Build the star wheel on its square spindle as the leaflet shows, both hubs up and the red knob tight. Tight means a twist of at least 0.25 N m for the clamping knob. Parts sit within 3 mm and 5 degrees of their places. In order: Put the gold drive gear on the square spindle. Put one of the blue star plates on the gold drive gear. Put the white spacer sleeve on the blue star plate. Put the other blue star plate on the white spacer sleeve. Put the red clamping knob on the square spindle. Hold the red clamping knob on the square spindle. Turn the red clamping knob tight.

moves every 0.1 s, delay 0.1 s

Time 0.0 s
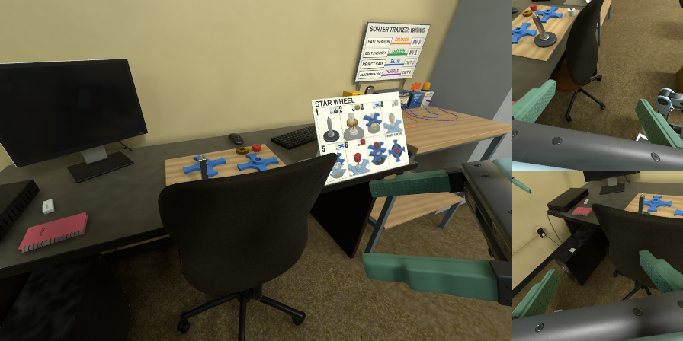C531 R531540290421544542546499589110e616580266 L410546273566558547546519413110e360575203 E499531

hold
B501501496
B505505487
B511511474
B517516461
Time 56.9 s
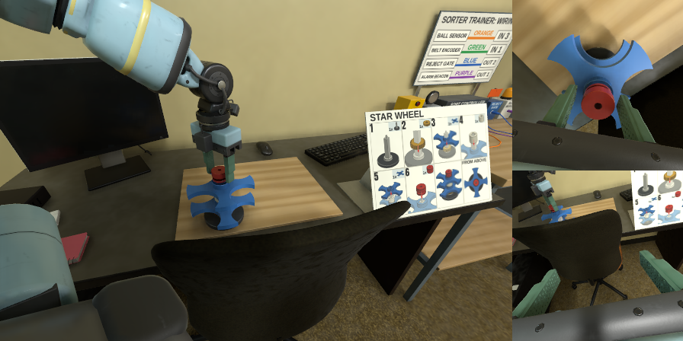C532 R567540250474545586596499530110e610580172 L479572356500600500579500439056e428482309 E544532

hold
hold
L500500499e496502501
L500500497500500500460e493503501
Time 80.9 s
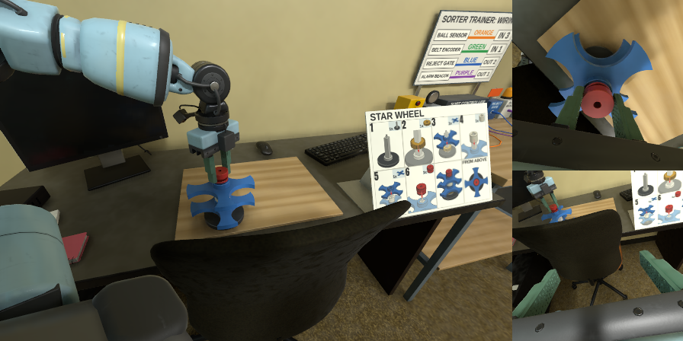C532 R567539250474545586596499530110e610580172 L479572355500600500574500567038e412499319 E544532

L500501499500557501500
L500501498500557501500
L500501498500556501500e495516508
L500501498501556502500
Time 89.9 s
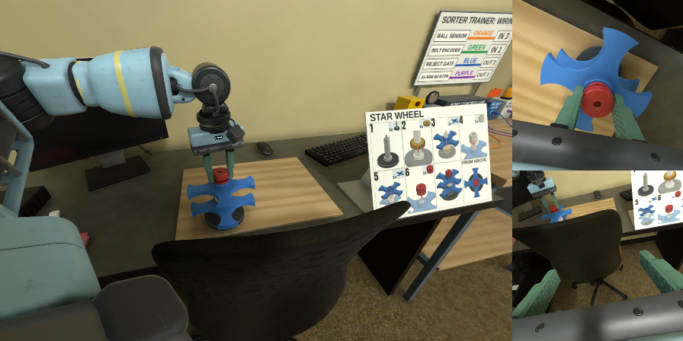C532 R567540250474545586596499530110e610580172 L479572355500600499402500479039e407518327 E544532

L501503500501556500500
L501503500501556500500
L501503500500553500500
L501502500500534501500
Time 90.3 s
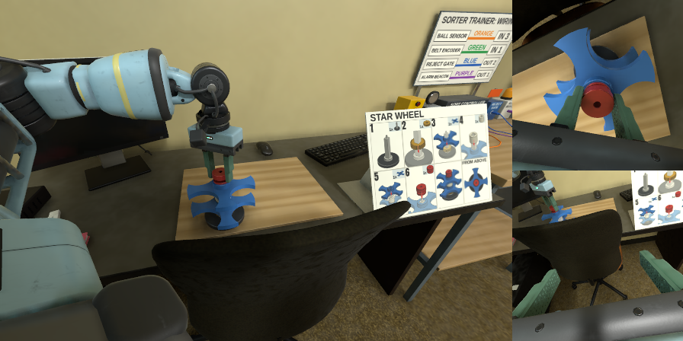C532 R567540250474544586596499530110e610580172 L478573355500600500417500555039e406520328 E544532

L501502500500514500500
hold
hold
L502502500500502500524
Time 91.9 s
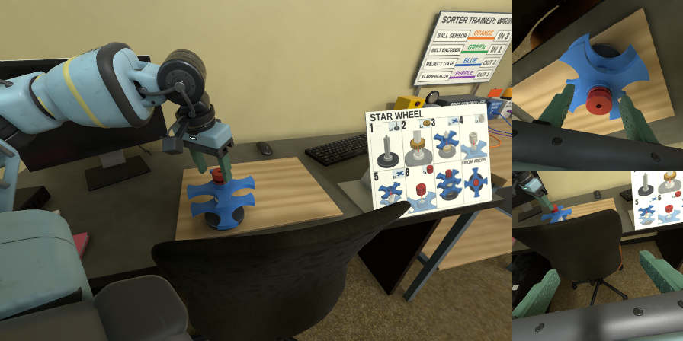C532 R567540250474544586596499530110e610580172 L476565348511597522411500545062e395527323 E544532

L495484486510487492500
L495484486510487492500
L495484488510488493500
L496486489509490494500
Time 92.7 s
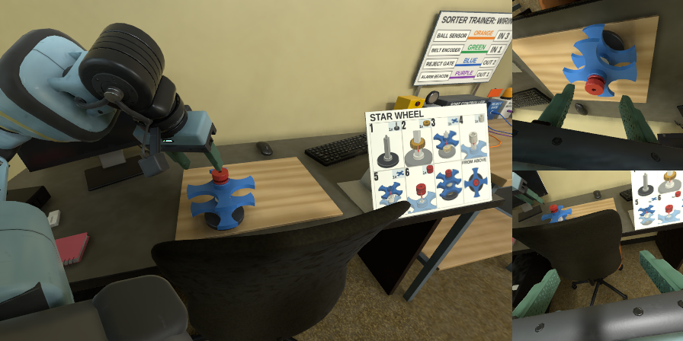C532 R567540250474545586596499530110e610580172 L473555340517587547402509520062e391532321 E544532

L500500500500500500500
hold
hold
hold
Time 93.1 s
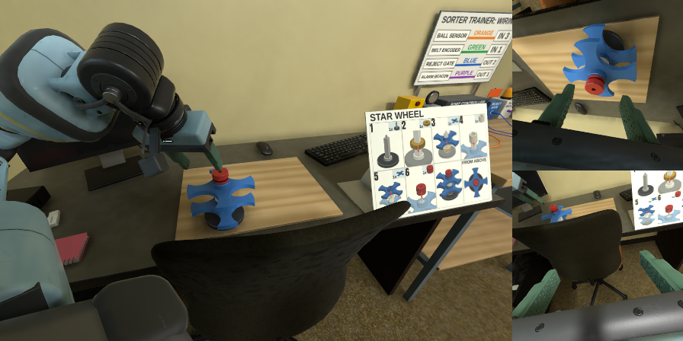C532 R567540250474545586596499530110e610580172 L473555340517587547402509520062e391532321 E544532

hold
hold
hold
hold
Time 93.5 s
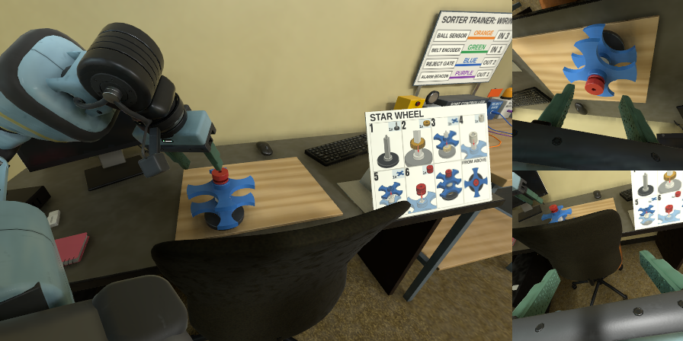C532 R567540250474545586596499530110e610580172 L473555340517587547402509520062e391531321 E544532

done
